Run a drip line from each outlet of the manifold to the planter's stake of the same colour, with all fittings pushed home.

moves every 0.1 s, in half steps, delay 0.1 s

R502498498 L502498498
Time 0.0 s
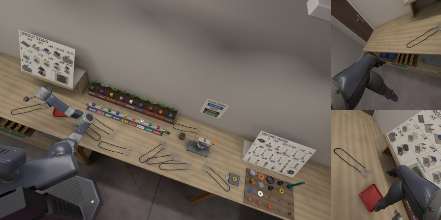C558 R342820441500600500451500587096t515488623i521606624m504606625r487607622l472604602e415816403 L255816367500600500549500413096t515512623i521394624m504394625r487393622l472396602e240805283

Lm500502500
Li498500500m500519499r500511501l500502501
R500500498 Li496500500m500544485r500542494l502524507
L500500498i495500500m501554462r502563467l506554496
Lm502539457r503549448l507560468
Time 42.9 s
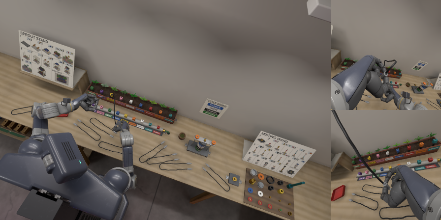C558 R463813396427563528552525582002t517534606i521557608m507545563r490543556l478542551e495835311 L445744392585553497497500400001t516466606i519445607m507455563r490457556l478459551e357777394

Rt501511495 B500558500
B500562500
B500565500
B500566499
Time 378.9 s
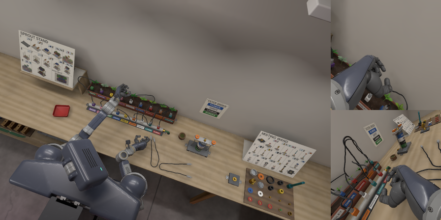C558 R516842392499537593600502501012t518528607i518566607m506543574r490540566l479539560e514834269 L481797462582535546546510411011t518472606i517434608m506457574r490460566l479461560e406822364

R548490468522468504500 L463472443498518514500
R546490470517468505500 L462480438497520516500e455504492
R544488471515468507500 L460488436497520516500e453504488
R539488472515470507500 L459498434498522514500
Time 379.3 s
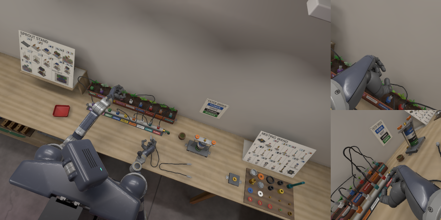C558 R524839386477525594597504523012t518528607i518566607m506543574r490540566l479539560e518829255 L474791450583543536534512407011t518472606i517434608m506457574r490460566l479461560e399823362

R535488476513472506500 L457504432498522512500
R530490477509472506500 L456512429496520510500
R526488478507472505500 L454520429496518510500
R522484478507470505500 L452528429497518508500
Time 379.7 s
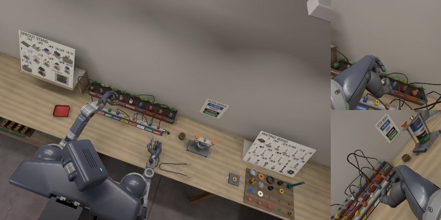C558 R533836379454514588589505546012t518528607i518566607m506543574r490540566l479539560e515825247 L464793433583552521517513402011t518472606i517434608m506457574r490460566l479461560e390828352

R518480477505466505500e522498502 L452536429495516505500
R508476479502462502500e544494502 L453542431495516505500
R493470481498460498500e554488503 L453546433495516503500
R474464485494460491500e567480502 L451550434494514501500
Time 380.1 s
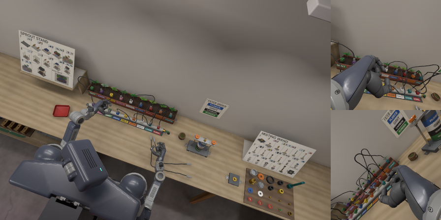C558 R535832375435510575576506565012t518528607i518566607m506543574r490540566l479539560e520824247 L455800419582556511506511401011t518472606i517434608m506457574r490460566l479461560e389833340

R455460490491462484500e579470500 L451550434492512501500
R443458492486466475500 L452550437492512499500
R441460492483472469500 L456546439492512497500
R451462489484480463500 L457540444490510496500
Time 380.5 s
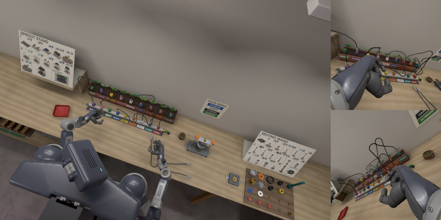C558 R524823371418528549552505585012t518528607i518566607m506543574r490540566l479539560e543813247 L443812403583555499495506400011t518472606i517434608m506457574r490460566l479461560e401838317

R465468490488488463500e561452509 L462534451490508496500
R479476490493492472500e521488510 L472524465
R489486492495496481500e501506508 L481514478496504499500
R495494495e497508504 L490506490
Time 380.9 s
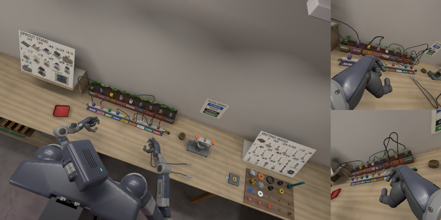C558 R519819369423550539545501589012t518528607i518566607m506543574r490540566l479539560e551807248 L437817393584553493490502401011t518472606i517434608m506457574r490460566l479461560e408837311

R498498498 L494502497498500500500
L498500500
hold
hold
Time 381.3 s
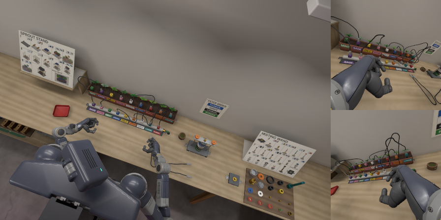C558 R518818369424553538545500589012t518528607i518566607m506543574r490540566l479539560e551808249 L436818392584553491489501401011t518472606i517434608m506457574r490460566l479461560e409837311

hold
R497498495 L498500498
L498502498
hold
hold
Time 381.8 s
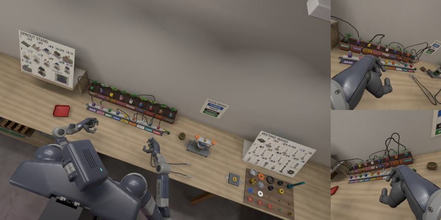C558 R518818368424553538545500589012t518528607i518566607m506543574r490540566l479539560e551808249 L436818392584553491489500401011t518472606i517434608m506457574r490460566l479461560e409837311

hold
B500493500
B500479499
B500464499
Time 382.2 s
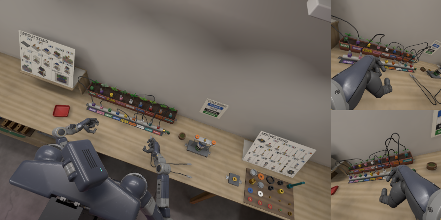C558 R520818368425554538545500589012t518528607i518566607m506543574r490540566l479539560e554808247 L438819392585553491489500401011t518472606i517434608m506457574r490460566l479461560e413837310

B500455499
B500454499
B500461498
B500476499
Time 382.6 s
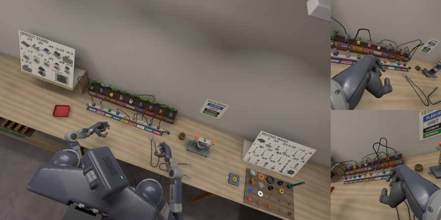C558 R542818361424553538545500589012t518528607i518566607m506543574r490540566l479539560e572808241 L460818385584554491489500401011t518472606i517434608m506457574r490460566l479461560e431837305

B500492500
hold
hold
hold
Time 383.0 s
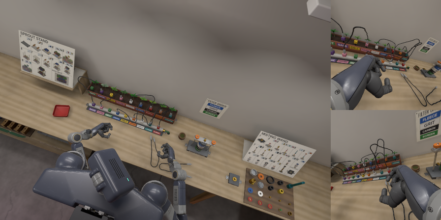C558 R542818361425553538545500589012t518528607i518566607m506543574r490540566l479539560e575808241 L460819386584553491489500401011t518472606i517434608m506457574r490460566l479461560e433837304

hold
hold
hold
hold
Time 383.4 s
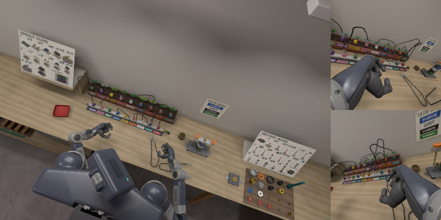C558 R543818361424553538545500589012t518528607i518566607m506543574r490540566l479539560e574808241 L461818385584553491489500401011t518472606i517434608m506457574r490460566l479461560e433837304

hold
hold
R496498497506504503500
R492498499513506506500
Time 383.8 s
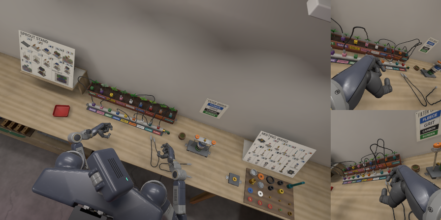C558 R542818361424553539546500589012t518528607i518566607m506543574r490540566l479539560e574808241 L461818385584553491489500401011t518472606i517434608m506457574r490460566l479461560e433837304

R484500501525510510500
R477502504530512513500
R470502509532508516500
R463508514530504513500
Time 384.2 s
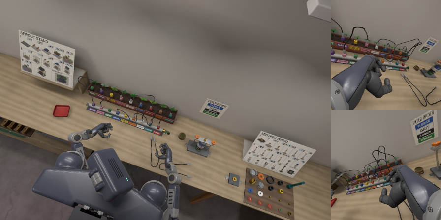C558 R538818363423534554553486584012t518528607i518566607m506543574r490540566l479539560e559815236 L461818385584553491489500401011t518472606i517434608m506457574r490460566l479461560e433837304

R460512519527502511500
R455514523527498507500
R450518528528492505500
R445522533530486503500
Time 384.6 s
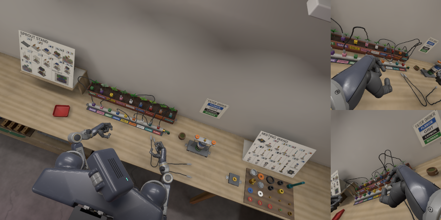C558 R528821368421517559553473580012t518528607i518566607m506543574r490540566l479539560e541826242 L461818385584553491489500401011t518472606i517434608m506457574r490460566l479461560e433837304

R444528541531480497500
R449532546532476491500
R457534547531472485500
R467536547528470479500
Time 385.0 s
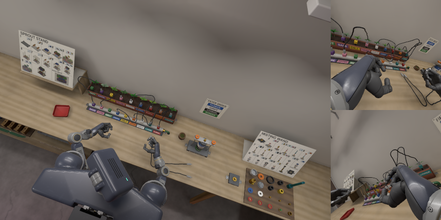C558 R516827378412508547537451579012t518528607i518566607m506543574r490540566l479539560e532835261 L461818385584553491489500401011t518472606i517434608m506457574r490460566l479461560e433837304

R480536545525470474500
R489536539524470470500
R500534535524470466500
R509530532523472463500
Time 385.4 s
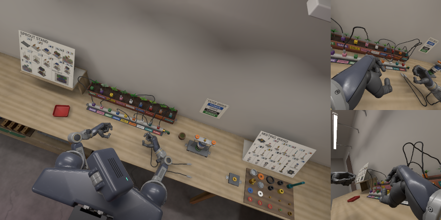C558 R514836387407521529506431572012t518528607i518566607m506543574r490540566l479539560e524837289 L460819385584553491489500401011t518472606i517434608m506457574r490460566l479461560e433837304

R515528529523474459500
R520526524526474458500
R527524521526476456500
R529524519526478454500
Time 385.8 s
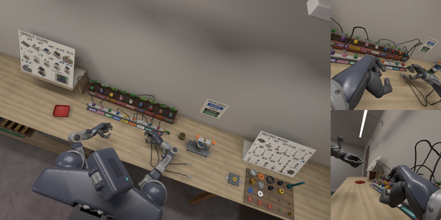C558 R517842392411542518475423558012t518528607i518566607m506543574r490540566l479539560e527833307 L460819385584553491489500401011t518472606i517434608m506457574r490460566l479461560e433837304

R530524515528480454500
R530522513531482453500
R529520511533482453500
R529520507535482453500
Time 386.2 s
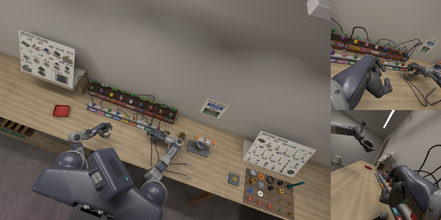C558 R526849396431570519437429532012t518528607i518566607m506543574r490540566l479539560e537826320 L460818385584553491489500401011t518472606i517434608m506457574r490460566l479461560e433837304

R528520505535484453500
R524520504537484454500
R522518502539484454500
R518518499538486456500
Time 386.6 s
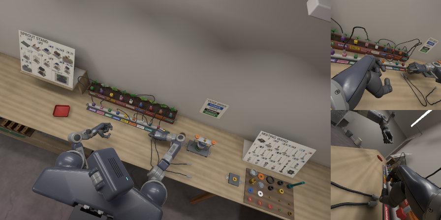C558 R532854398452582531415447508012t518528607i518566607m506543574r490540566l479539560e539825321 L461818385584553491489500401011t518472606i517434608m506457574r490460566l479461560e433837304

R514518498540486458500
R511518496542486459500
R507516495540488460500
R505514495537488464500
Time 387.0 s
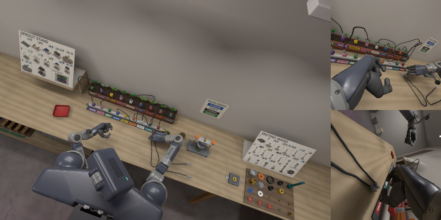C558 R536858399477580555403483485012t518528607i518566607m506543574r490540566l479539560e537830313 L461818385584553491489500401011t518472606i517434608m506457574r490460566l479461560e433837304

R503510496529490473500
R500508498519494483500
R500504498510498492500
hold
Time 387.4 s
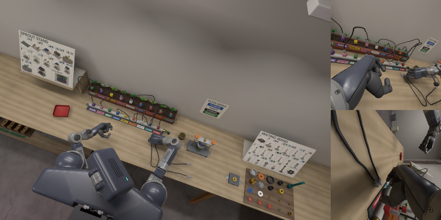C558 R537860399486573567402500479012t518528607i518566607m506543574r490540566l479539560e536832308 L460818385584553491489500401011t518472606i517434608m506457574r490460566l479461560e433837304

hold
R502522498502498502500
R504544499
R504542499502498502500
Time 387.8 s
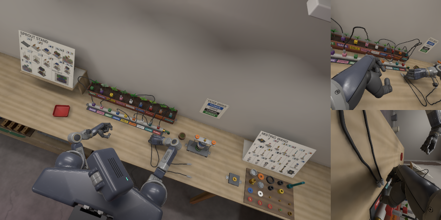C558 R537864399485573567403500478012t518528607i518566607m506543574r490540566l479539560e536832308 L460818385584553491489500401011t518472606i517434608m506457574r490460566l479461560e433837304

R500528498t500504500i500496501
R500514498t500505500
R498508498i500495500
Ri501495500
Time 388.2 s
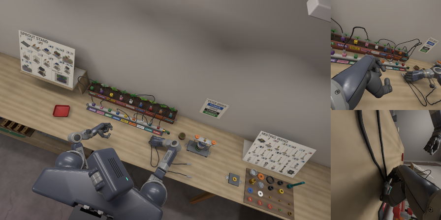C558 R537869399483572567403499477006t518532607i518563608m506543574r490540566l479539560e536832308 L460818385584553491489500401011t518472606i517434608m506457574r490460566l479461560e433837304

Rt500501500i501495500
Rt500502500i501495500
Rt500502500i501494500
Ri500499499
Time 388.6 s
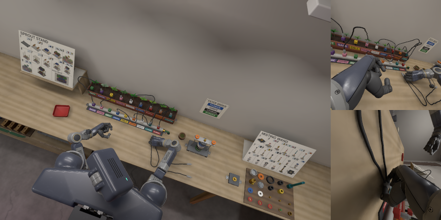C558 R537869399483572567403499477003t517534607i518561609m506543574r490540566l479539560e536832308 L460818385584553491489500401011t518472606i517434608m506457574r490460566l479461560e433837304

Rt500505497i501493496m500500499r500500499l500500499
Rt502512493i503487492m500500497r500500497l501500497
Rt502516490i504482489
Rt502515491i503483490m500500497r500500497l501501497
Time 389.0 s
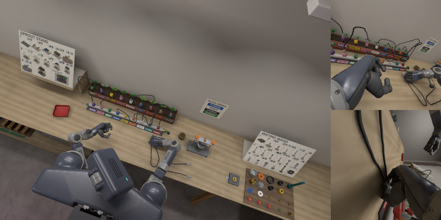C558 R537869399483572567403499477001t518535606i519560608m506543572r490540563l479539557e536832308 L460819385584553491489500401011t518472606i517434608m506457574r490460566l479461560e433837304

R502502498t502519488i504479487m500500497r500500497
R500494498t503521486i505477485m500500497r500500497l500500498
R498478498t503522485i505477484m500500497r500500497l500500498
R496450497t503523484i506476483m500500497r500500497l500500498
